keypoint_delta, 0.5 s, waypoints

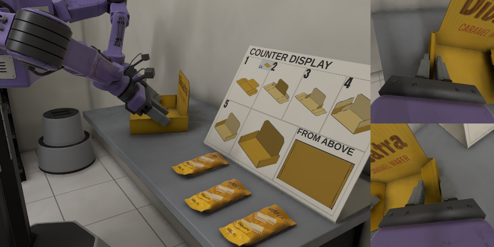R -65 336 947, 71 66 24, 15 19 -97, 39. L -103 347 1175, 74 68 2, 9 -7 -99, 18. Base. Camera 386, 0 35 94, 100 0 0

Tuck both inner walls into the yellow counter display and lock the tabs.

R501503502499503499500501490 L501502499499501509501499492 B500500500
